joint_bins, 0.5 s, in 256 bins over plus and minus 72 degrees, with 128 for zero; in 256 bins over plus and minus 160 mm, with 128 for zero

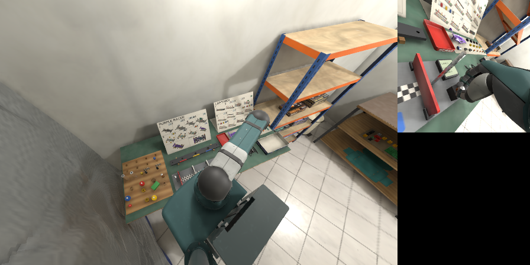R joints 79 82 118 -60 -2, 147 -366 54, -1 -5 -100, 22 -97 4, 5, tips 15 36 125, 24 57 125, 7 57 125. Torso joints 910. Base. Camera -4 125 1053, 45 -38 -81, -65 -76 0

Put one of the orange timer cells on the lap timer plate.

128 128 128 128 128 28 128 118 131 129 134 129 128 135 130 128 128 128 128
